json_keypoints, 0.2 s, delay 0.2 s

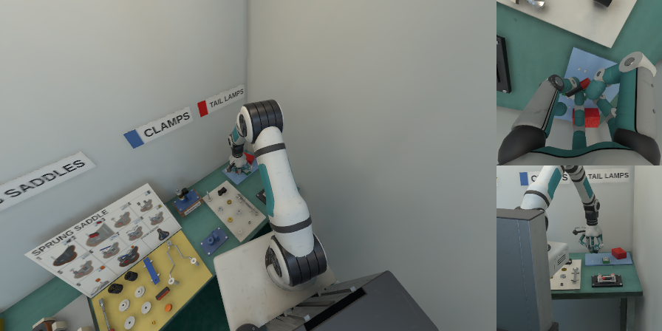R 624 -36 936, 1 0 -100, 97 -22 1, 16, tips 0 -13 147, 26 -9 108, 10 14 147, -10 14 148, -26 -9 109. Base. Camera 15 157 1737, 60 -25 -76, -39 -92 0
{"arm": {"points": [622.8, -35.6, 1055.7, 606.1, -31.9, 935.6, 641.1, -40.0, 935.9], "thumb": [0.0, -13.1, 147.3], "index": [25.8, -8.7, 108.3], "middle": [10.1, 14.3, 147.2], "ring": [-9.9, 14.2, 147.5], "little": [-25.7, -8.8, 108.6]}, "base": [0.0, 0.0, 0.000]}

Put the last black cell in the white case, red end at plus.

{"arm": {"points": [576.0, -74.6, 1057.3, 566.7, -61.6, 937.3, 586.1, -87.1, 937.3], "thumb": [0.0, -10.5, 146.1], "index": [26.3, -8.6, 108.2], "middle": [9.9, 13.0, 147.1], "ring": [-9.2, 12.2, 146.9], "little": [-25.6, -8.3, 108.9]}, "base": [0.0, 0.2, 0.000]}
